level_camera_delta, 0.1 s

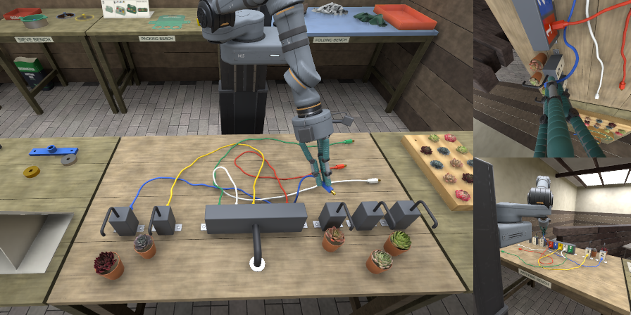R 253 548 433, 29 84 -47, -44 55 71, 13. Base. Camera 719, 0 72 69, 100 0 0

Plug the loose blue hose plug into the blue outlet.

R464500528500518500487 B500500500
